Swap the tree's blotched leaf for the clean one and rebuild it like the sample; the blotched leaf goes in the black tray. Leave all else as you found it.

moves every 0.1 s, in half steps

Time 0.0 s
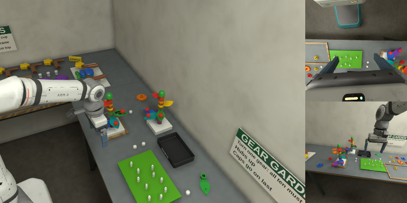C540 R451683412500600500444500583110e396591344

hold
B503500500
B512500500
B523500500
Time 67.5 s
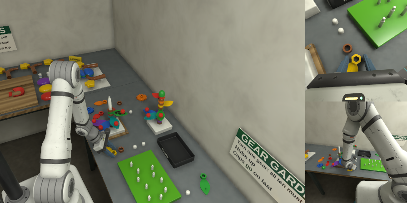C540 R457760453559581499499500400046e422622432

hold
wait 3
R500482500
R499462503500502500500
R496436509500504500500
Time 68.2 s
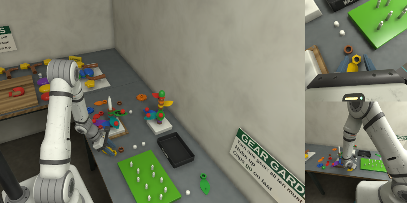C540 R457756454559581499498500400046e422619429

R491418518500506500500
R484408538500510500500
R477408555500514500500
R469414575500520500500
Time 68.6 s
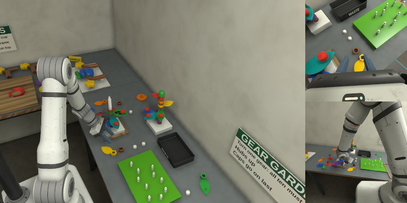C540 R453737462559581494490500400046e420610418

R463418585500524500500
R460422591500526500500
R459422594500526500500
R459422594500526500500
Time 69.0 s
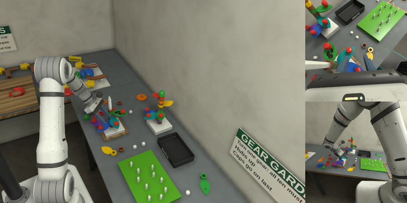C540 R445721481556581484473500404046e417610419

R459424594500526500500
R458434597500528500500
R458448601500528500500
R466474590499526498500
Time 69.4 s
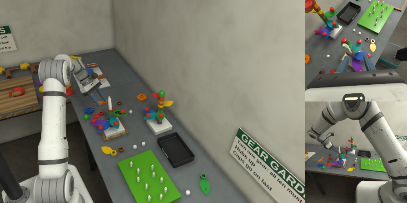C540 R436709500552581473455499411046e414619429

R480498569501522497500
R512524532502516499500
R543540500502510499500
R565550473
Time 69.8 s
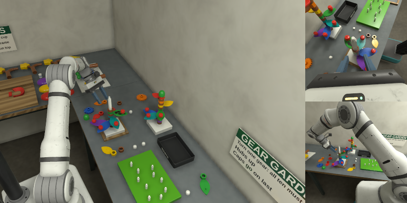C540 R440714505550581468446500416046e415629438

R568552462
R549544468
R525532483
R507520496
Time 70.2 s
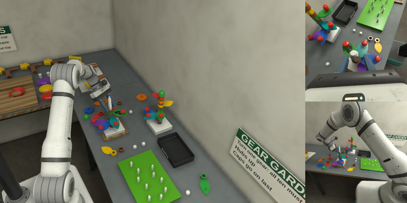C540 R448722500550581468446500416046e420627437

R502512499
hold
hold
R500500500
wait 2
R500500500500500500460
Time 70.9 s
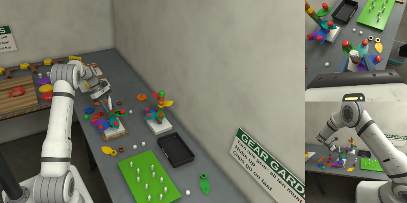C540 R448723500550581469446500416046e420628438

R500500500500500500460
R500500500500500500460
R500498500500500500460
R499498498500500500466
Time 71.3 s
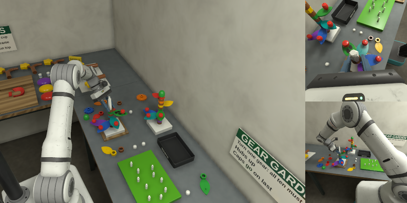C540 R448723500550581468446500416030e420628438

hold
R500500500
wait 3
R500484500
R500466500
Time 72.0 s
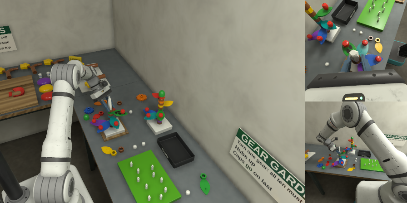C540 R448722500550581468446500416029e420628437

R499440498
R499424498
R499416498
R500414500
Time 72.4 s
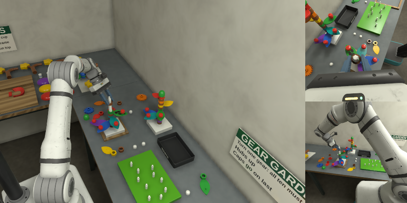C540 R448709500550581469446500416029e420622433

R500414500
R498416501498498501500
R492426511498492501500
R483442524500482500500
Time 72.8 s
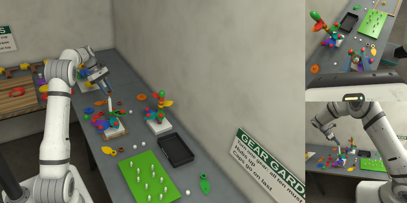C540 R448692501550581469448500415029e420618429

R467480544499468498500
R451516562499456498500
R441550576500448500500
R435568584502442499500
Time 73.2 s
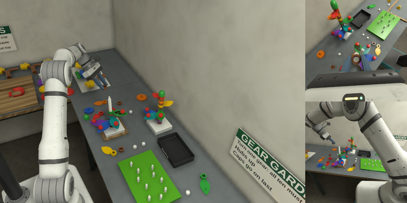C540 R439693512557581483473499404029e414621431

R435574586502440499500
R431576588500438500500
R431576588501438502500
R430576586501438502500
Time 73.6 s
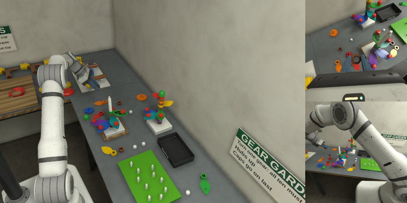C540 R426708529559581508515499401029e407630438

R430576586503440501500
R429580585503440501500
R432584581503442501500
R433588576501446502500
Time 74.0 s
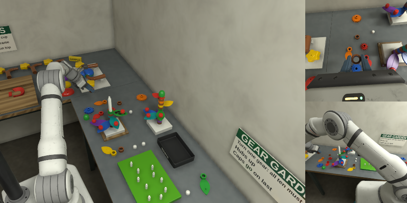C540 R414722544552581528549499413029e401640444

R438594571501450502500
R442600566500452500500
R447602562502454499500
R450600556503460501500
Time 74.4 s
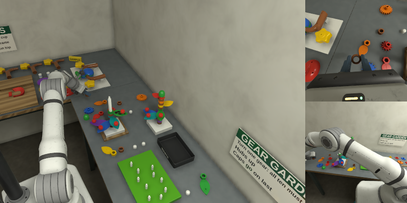C540 R400743559538581545578499437029e398656451

R465590541501472502500
R481574524501484502500
R493550508
R498528501
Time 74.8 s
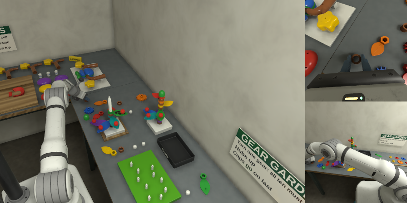C540 R395759565531581550586500448029e397669454

R500510500
R500504500500500500517
hold
hold
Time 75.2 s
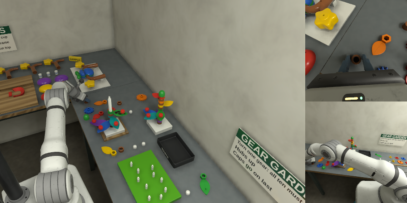C540 R395760565530581550586500448042e397670455

hold
hold
hold
R502482499
R501464497
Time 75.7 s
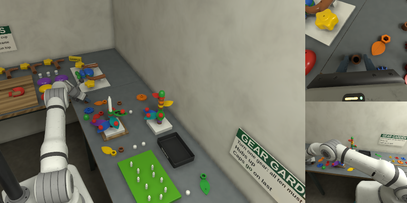C540 R395759565531581550586500448046e397669454

R504438491500508500500
R509422477500520500500
R517414455500540500500
R526418430500560500500
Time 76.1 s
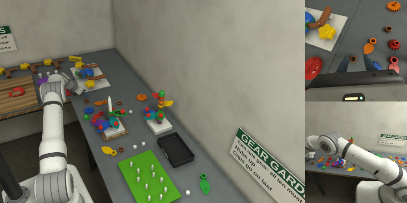C540 R397743559539581544575500433046e397659451

R537428406498582501500
R542438390498598501500
R542444381498604501500
R540446378499606498500
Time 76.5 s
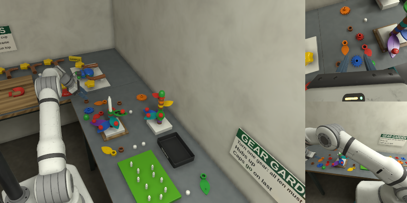C540 R405731537557581511519501402046e395649447

R541444379497606499500
R541444379498606501500
R542442383498608501500
R543442385498608501500
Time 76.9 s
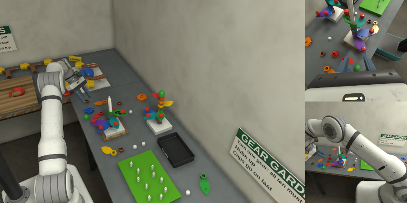C540 R413719514550581470448501414046e401642445

R544442391498606501500
R546444394498606501500
R552446405498606501500
R555454419498606501500
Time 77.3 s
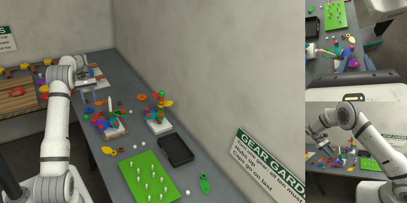C540 R422708494518582445405501470046e414630439

R559470444498606501500
R558488469498606501500
R560508498499606503500
R559524519499604503500
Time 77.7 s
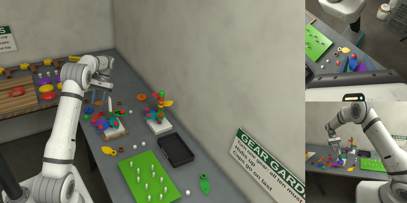C540 R433706489481581445406500533046e431625434

R562540540498602501500
R559552553498594501500
R547568550500574500500
R530574536500550500500
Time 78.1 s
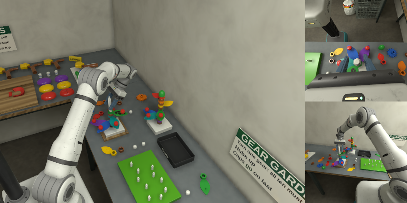C540 R445718498450581469448500585046e446630435

R513562520502524499500
R505542509502508499500
R500524500
R499512498
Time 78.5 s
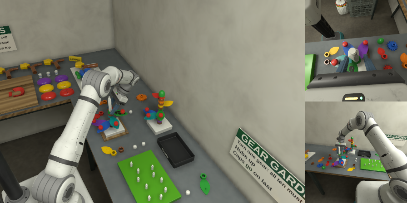C540 R446726500448581473454500589046e449635438

R500506500
hold
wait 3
R500498500500500500460
R500498500500500500460
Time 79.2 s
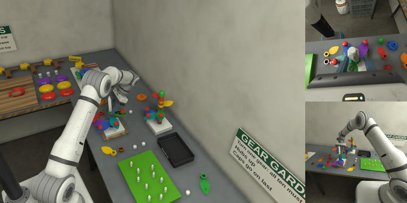C540 R446727500448581473454500589046e449635438

R500500500500500500460
R499500498500500500460
hold
hold
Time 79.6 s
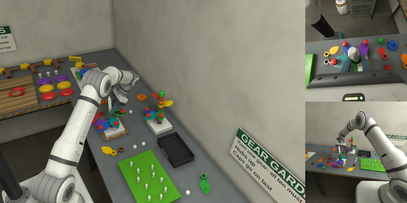C540 R446727500448581473454500589028e449635438

hold
hold
R500482500
R500462500
R499434498
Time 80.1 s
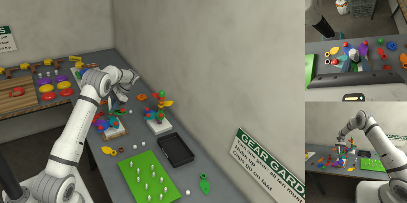C540 R446723500448581473454500589028e448633437

R499418498
R500410500
R499410498
R499410498
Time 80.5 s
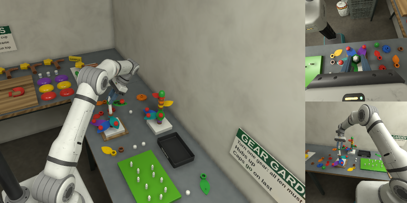C540 R446706500448581473454500589028e447627433

R502410499
R512414496498504501500
R527428491500510500500
R554464483500518500500
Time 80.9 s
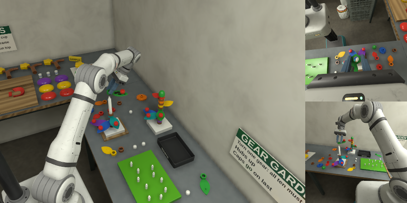C540 R449689499447581474457500590028e447623428

R579504474500526500500
R600540470498534501500
R608556466500536500500
R610564465500538500500
